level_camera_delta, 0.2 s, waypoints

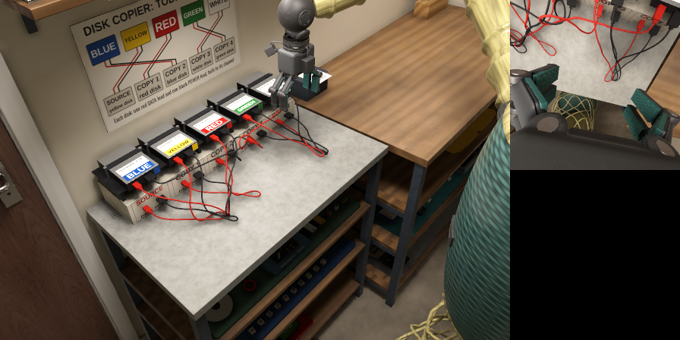R 63 628 1009, -2 100 0, 72 1 70, 112. Camera 861, -5 65 76, 100 7 0

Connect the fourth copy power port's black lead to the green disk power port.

R504500496499500499500
